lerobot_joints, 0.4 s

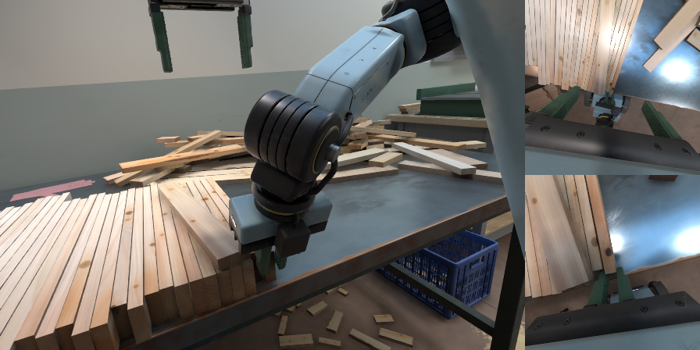R joints 87 3 -115 111 -125 80 -59, 359 30 39, 42 -3 -91, -6 -100 1, 16. L joints 103 15 -82 76 -80 104 -116, 484 46 318, 0 0 -100, 0 -100 0, 110. Torso joints 275. Camera 43 170 271, 88 -39 -29, -43 -90 -9
{"right_j1.pos": 87.0, "right_j2.pos": 3.3, "right_j3.pos": -114.6, "right_j4.pos": 111.2, "right_j5.pos": -125.4, "right_j6.pos": 80.2, "right_j7.pos": -59.4, "right_grip.pos": 15, "left_j1.pos": 103.4, "left_j2.pos": 14.6, "left_j3.pos": -82.4, "left_j4.pos": 76.0, "left_j5.pos": -79.8, "left_j6.pos": 103.6, "left_j7.pos": -116.5, "left_grip.pos": 100, "t1.pos": 274.8}

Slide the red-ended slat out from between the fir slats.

{"right_j1.pos": 88.0, "right_j2.pos": 7.6, "right_j3.pos": -116.1, "right_j4.pos": 115.5, "right_j5.pos": -127.3, "right_j6.pos": 78.3, "right_j7.pos": -61.1, "right_grip.pos": 0, "left_j1.pos": 103.4, "left_j2.pos": 14.5, "left_j3.pos": -82.4, "left_j4.pos": 76.0, "left_j5.pos": -79.8, "left_j6.pos": 103.6, "left_j7.pos": -116.4, "left_grip.pos": 100, "t1.pos": 274.8}
